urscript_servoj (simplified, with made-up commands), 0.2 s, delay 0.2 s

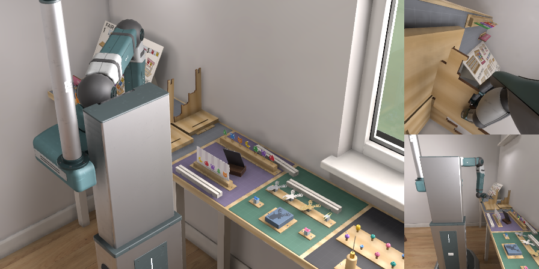R joints 54 76 108 -80 -79, 373 -477 941, -4 -95 -32, 100 -4 0, 1, tips 15 37 124, 21 53 125, 4 53 126. Torso joints 850. Base. Camera -1387 880 2245, 63 -56 -54, -67 -74 -1
servoj([0.9392, 1.3261, 1.8908, -1.3904, -1.3751])
rq_move(252)
set_thumb([0.015, 0.037, 0.124])
set_index([0.021, 0.053, 0.125])
set_middle([0.004, 0.053, 0.126])
set_torso([0.850])
set_base([0.000, 0.000, 0.0000])

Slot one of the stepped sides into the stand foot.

servoj([0.9407, 1.3247, 1.8946, -1.3938, -1.3745])
rq_move(255)
set_thumb([0.016, 0.047, 0.121])
set_index([0.020, 0.047, 0.123])
set_middle([0.004, 0.048, 0.124])
set_base([0.035, 0.000, 0.0000])
